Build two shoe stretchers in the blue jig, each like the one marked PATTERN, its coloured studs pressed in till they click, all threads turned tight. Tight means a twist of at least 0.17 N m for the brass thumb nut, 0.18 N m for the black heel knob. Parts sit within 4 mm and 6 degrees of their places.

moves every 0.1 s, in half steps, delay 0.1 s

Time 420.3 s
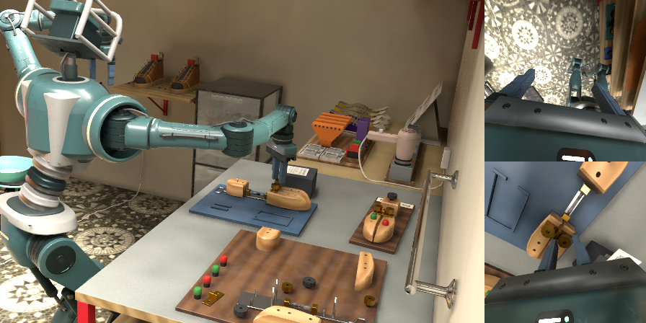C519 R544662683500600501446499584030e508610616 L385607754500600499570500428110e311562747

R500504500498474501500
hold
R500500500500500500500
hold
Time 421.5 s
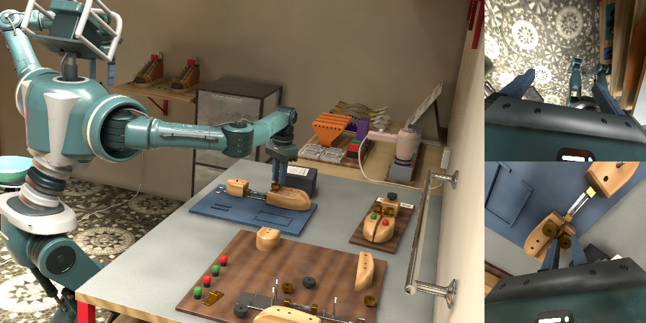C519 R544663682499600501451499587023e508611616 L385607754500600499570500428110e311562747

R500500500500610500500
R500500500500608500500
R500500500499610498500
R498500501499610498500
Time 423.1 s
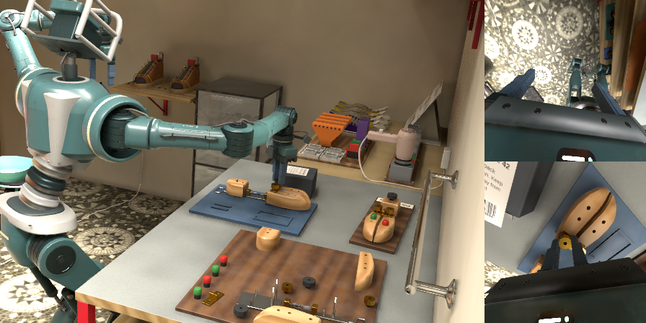C519 R544663682499600501543501410023e508611616 L385607754500600499570500428110e311562747

R501500502499610498500
R500500500500608500500
R500500500500608500500
R500500500500610500500
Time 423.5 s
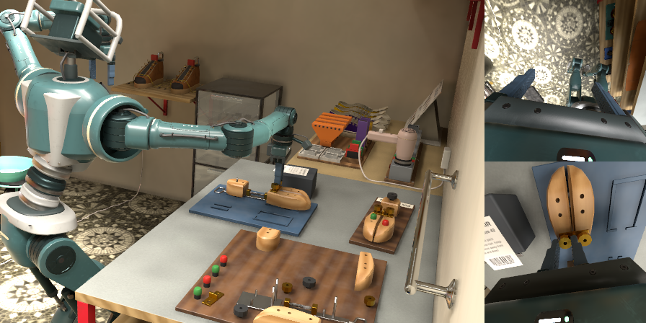C519 R544663682499600501464501407023e508610616 L385607754500600499570500428110e311562747

R500500500499610498500
R500500500499610498500e501494502
R500500500500608500500
R500500500500610500500
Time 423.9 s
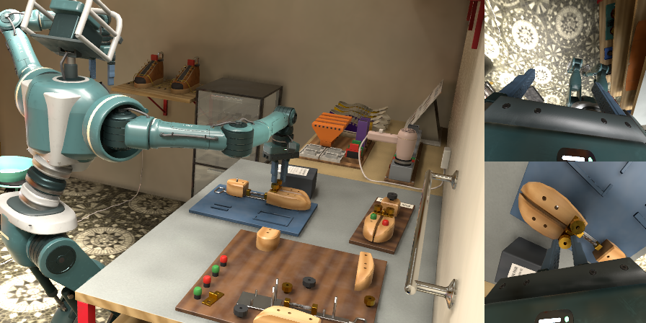C519 R544663682500600501408500461023e508610616 L385607754500600499570500428110e311562747

R500500500500602500500
R500500500500566500500
hold
R500500500500504500500
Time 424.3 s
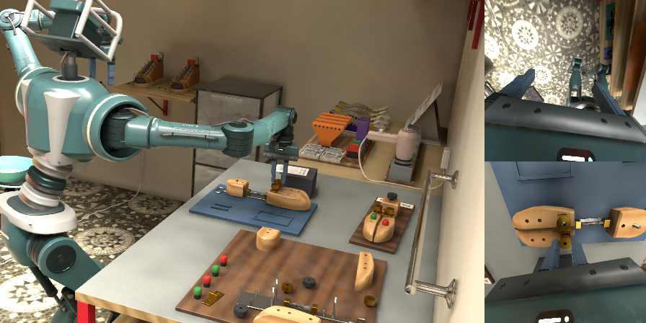C519 R544663682500600501402499519023e508610616 L385607754500600499570500428110e311562747

hold
R500500500500500500510
R500500500500500500507
hold
hold
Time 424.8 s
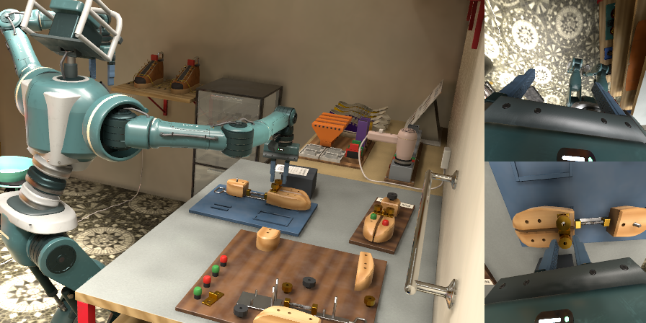C519 R544663682500600501402499519032e508610616 L385607754500600499570500428110e311562747

R500500500500496500500
R500498500500484500500
R500494500500466500500
R500492500500434500500
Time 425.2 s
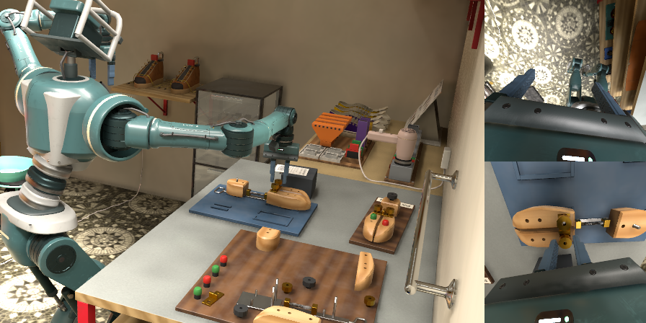C519 R544663682500600501401499514030e508610616 L385607754500600499570500428110e311562747

R500494500500406500500
R500498500500392500500
R500500500500388500500
R500500500500386500500
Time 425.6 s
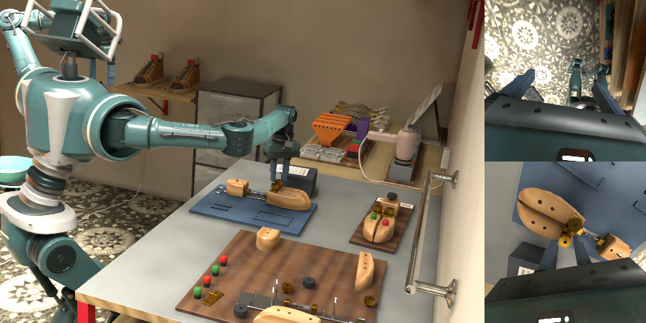C519 R544662682500600501411500455030e508610616 L385607754500600499570500428110e311562747

R500500500500388500500
R500500500500390500500e500494500 Le500502500
R500500500500388500500
R502500499500388500500
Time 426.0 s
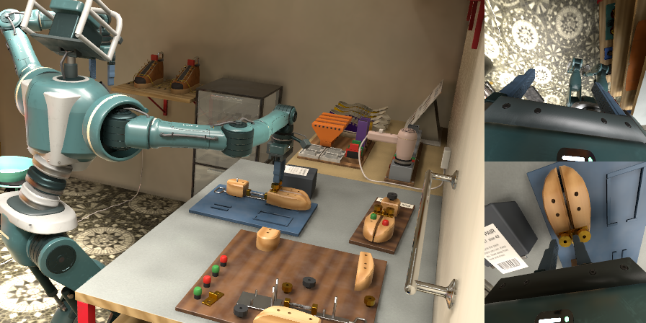C519 R544662683500600501473501404030e508610616 L385607754500600499570500428110e311562747

R500502500500388500500
R500502500500388500500
R500502500500388500500
R500502500500390500500
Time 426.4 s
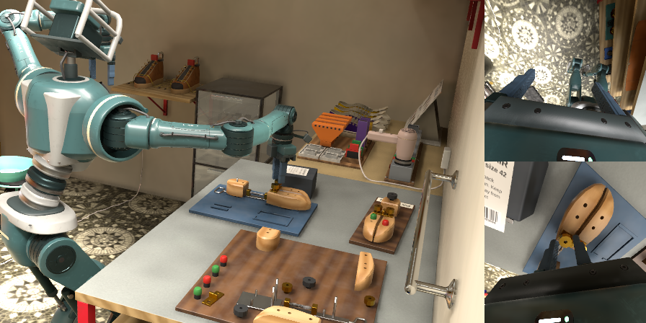C519 R544662683500600501552501415030e508610616 L385607754500600499570500428110e311562747

R500504500500388500500
R500500500500390500500
R500498500500388500500
R500496500500388500500
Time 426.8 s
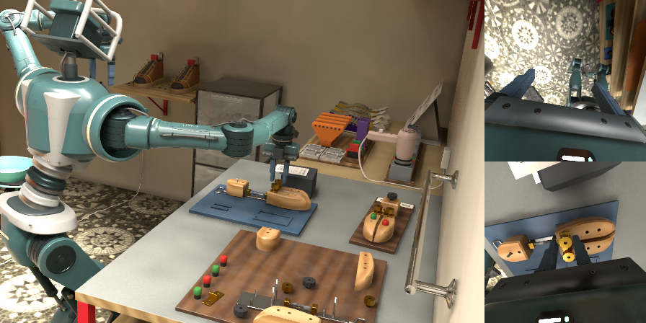C519 R544662683500600501598500480030e508610616 L385607754500600499570500428110e311562747

R500498500498388501500
R500498500498388501500
R501500502500388500500e500492500 Le500502500
R500500500501388502500
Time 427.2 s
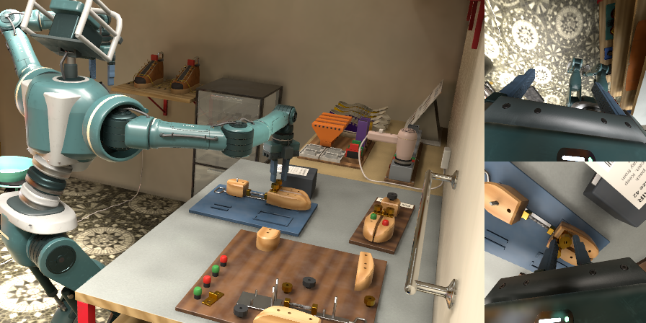C519 R544662682500600501582500558030e508610616 L385607754500600499570500428110e311562747

R502500499500388500500
R500500500500388500500
R500500500500388500500
R500502500500390500500
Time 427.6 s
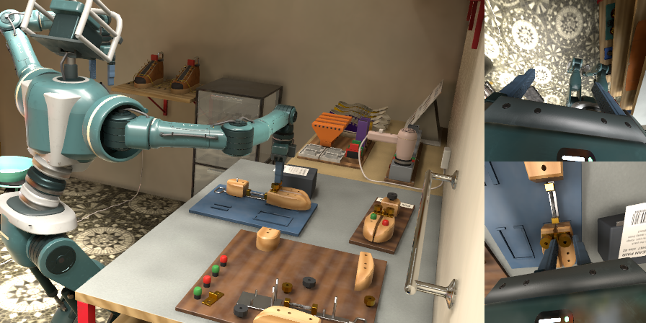C519 R544661683500600501512499599030e508609616 L385607754500600499570500428110e311562747

R500502500500394500500
R500506500500418500500
R500508500500448500500
R500506500500474500500
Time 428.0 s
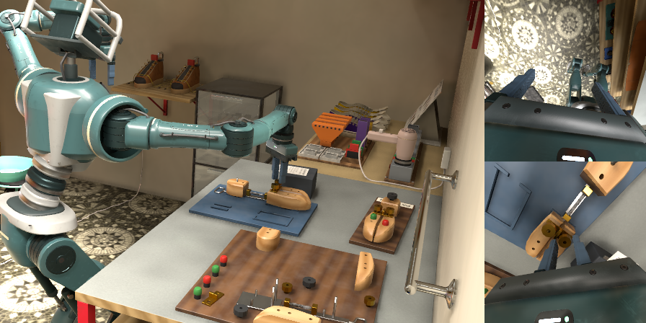C519 R544662683500600501443499582030e508610616 L385607754500600499570500428110e311562747

hold
R500500500
hold
R500500500500500500489
hold
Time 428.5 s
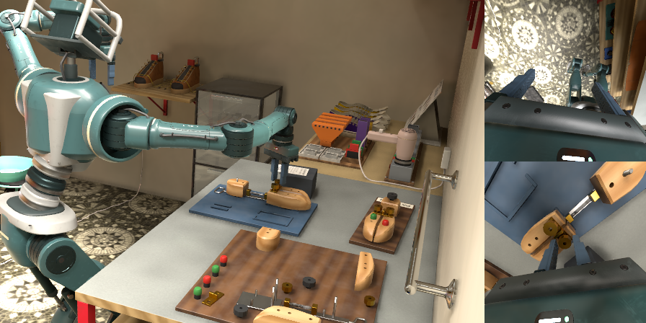C519 R544663683500600501434499575030e508610616 L385607754500600499570500428110e311562747

hold
hold
R500500500500508500500
R500500500500546500500
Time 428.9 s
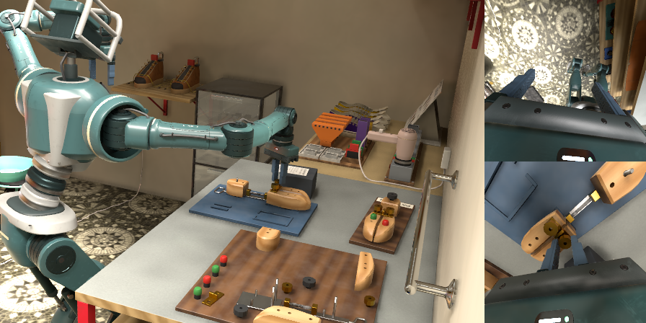C519 R544663682500600501434499575023e508610616 L385607754500600499570500428110e311562747

R500500500500586500500
R500500500500604500500
R498500501500606500500
R498500501500608500500e501494502
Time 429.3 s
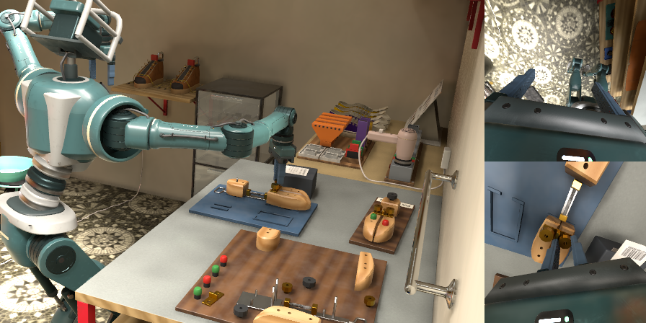C519 R544663682500600501480499598023e508611616 L385607754500600499570500428110e311562747

R498500501500610500500
R498500501500608500500
R500500500500608500500
R498500501500610500500
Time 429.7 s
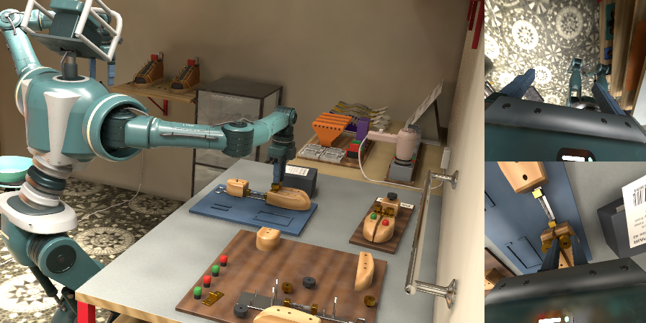C519 R544663682500600501556499583023e508610616 L385607754500600499570500428110e311562747

R498500501500610500500
R498500501500608500500
R498500501500610500500
R501500502500610500500e501494502
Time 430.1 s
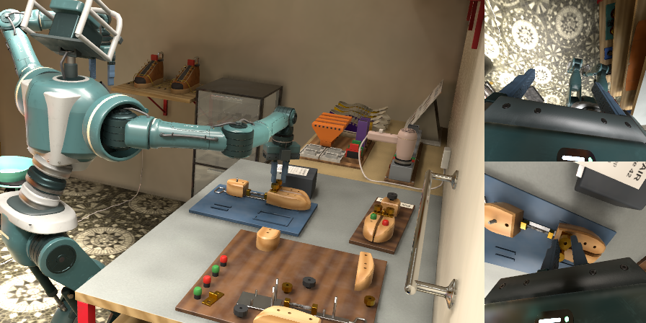C519 R544663682500600501599500517023e508611616 L385607754500600499570500428110e311562747

R501500502500610500500
R501500502500608500500
R501500502500610500500
R500500500500610500500
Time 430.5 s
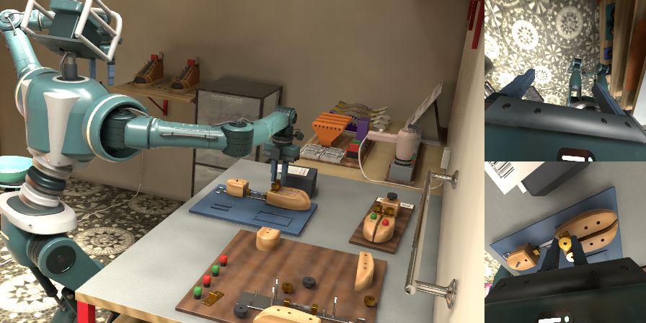C519 R544663682500600501580501441023e508610616 L385607754500600499570500428110e311562747

R500500500500610500500
R501500502500608500500
R501500502500610500500
R501500502500608500500e501496497
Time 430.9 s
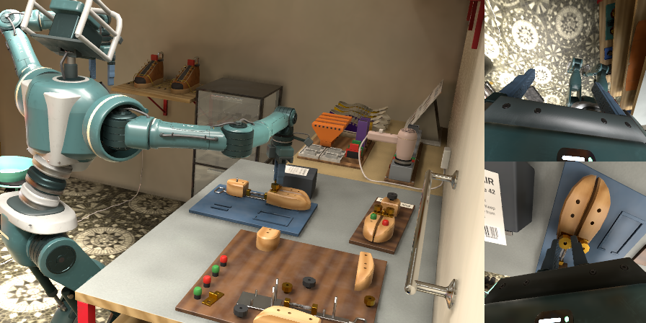C519 R544663682499600501513501401023e508611616 L385607754500600499570500428110e311562747

R500500500500608500500
R500500500500610500500
R500500500500610500500
R500500500500608500500
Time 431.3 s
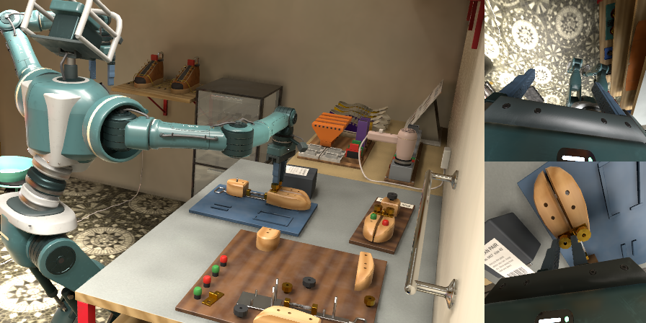C519 R544663683499600501437501422023e508610616 L385607754500600499570500428110e311562747

R500500500500610500500
R500500500500610500500
R500500500500602500500e503494501
R500500500500564500500
